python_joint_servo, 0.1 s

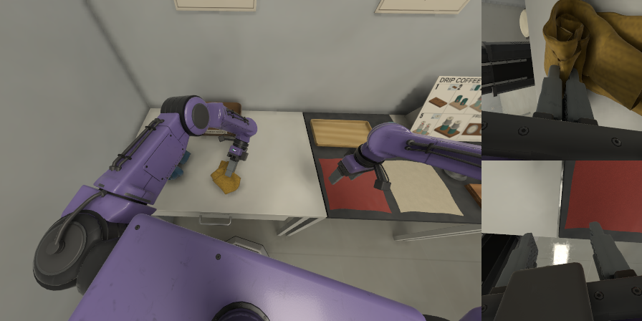R joints 136 47 32 114 -48 -72 36, 460 -251 960, 0 0 -100, 50 -87 0, 64. L joints 98 -1 19 62 22 -114 -41, 414 164 842, -80 13 -59, 58 -10 -81, 8. Torso joints 773. Base. Head 17 58. Camera 116 20 1474, 51 15 -85, 29 -96 0
right.servo_j([2.370, 0.815, 0.561, 1.990, -0.845, -1.254, 0.627])
right.gripper.move(0.064)
left.servo_j([1.714, -0.019, 0.331, 1.077, 0.389, -1.987, -0.721])
left.gripper.move(0.008)
torso.move(0.773)
base.move(0.000, 0.000, 0.000)
head.move(0.296, 1.013)

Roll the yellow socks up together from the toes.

right.servo_j([2.372, 0.818, 0.559, 1.993, -0.845, -1.254, 0.627])
left.servo_j([1.656, -0.033, 0.327, 0.982, 0.459, -2.092, -0.659])
left.gripper.move(0.017)
head.move(0.295, 1.013)
